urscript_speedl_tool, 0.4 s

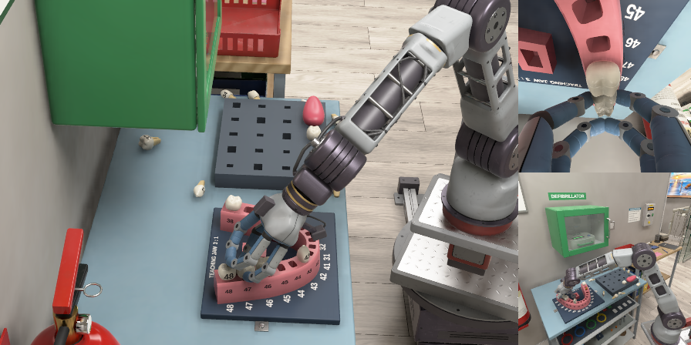R -7 1015 1087, -60 79 -13, 21 0 -98, 21, tips 17 -18 146, 18 19 146, -18 5 141, -18 -5 141. Base. Camera 1100, 2 60 80, 100 -3 0

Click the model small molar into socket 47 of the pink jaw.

speedl(in_tool([-0.016, -0.001, -0.024, 0.00, 0.00, 0.00]), a=5)
rq_move(241)
set_thumb([-0.002, -0.060, 0.041])
set_index([0.000, 0.084, 0.071])
set_middle([0.000, 0.054, 0.045])
set_ring([0.000, -0.056, 0.046])
set_base([0.000, 0.000, 0.000])
